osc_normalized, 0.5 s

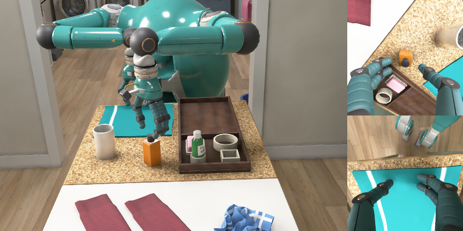R 303 19 829, 0 -1 -100, -50 87 -1, 50, tips 0 -34 146, 12 33 147, -12 33 147. L 597 282 912, 1 0 -100, -32 -95 0, 56, tips 0 37 146, 12 -36 147, -12 -36 146. Base. Camera 1402 868 1398, -77 -49 -42, -52 85 -4

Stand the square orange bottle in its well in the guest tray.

[0.000, 0.000, 0.000, 0.000, 0.000, 0.000, 0.20, 0.000, 0.000, 0.000, 0.000, 0.000, 0.000, 0.000, 0.000, 0.000, -0.001, 0.002, -0.126, -0.002, 0.007, -0.001, 0.27, 0.000, -0.030, 0.001, 0.000, 0.033, 0.000, 0.000, 0.035, 0.000, 0.000, 0.000, 0.000]
